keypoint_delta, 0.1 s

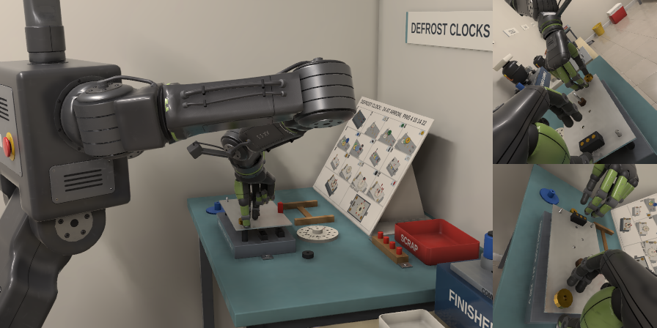R -7 430 1259, 0 100 1, 20 -1 98, 37, tips 15 21 124, 24 73 125, 7 72 125, -10 40 65, -21 39 58. L -18 401 1453, 7 95 -31, -19 32 93, 43, tips 15 -18 124, 23 -75 126, 6 -75 125, -10 -40 66, -22 -39 59. Base. Camera 514, -1 24 97, 100 3 0

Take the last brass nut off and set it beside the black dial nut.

R513500485498500504502500494t500501500i500498500m500499501r500500502l500500501 L500500500501498496499501504t500500500i500500500m500500500r500500500l500500500 B500500500
